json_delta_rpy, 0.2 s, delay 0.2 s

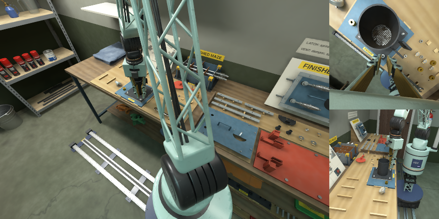R 526 -327 79, 0 -1 -100, -83 -55 0, 23. Base. Camera 23 145 678, 37 -56 -74, -83 -55 0

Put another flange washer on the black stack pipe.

{"arm": {"position": {"x": -45.1, "y": -29.0, "z": -0.2}, "rotation": {"roll": 0.1, "pitch": 0.0, "yaw": -6.8}, "grip": 0.16}}
